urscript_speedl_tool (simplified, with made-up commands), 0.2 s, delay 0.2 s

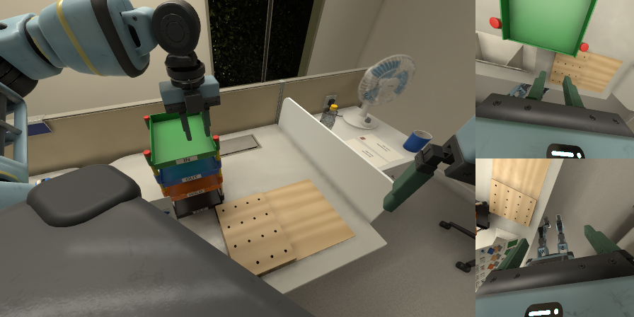R 251 203 100, 0 100 0, 84 0 -54, 110. L -96 262 361, 0 100 0, 94 0 35, 34. Base. Head 32 44. Camera 657, 0 69 72, 100 0 0

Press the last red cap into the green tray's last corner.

halt
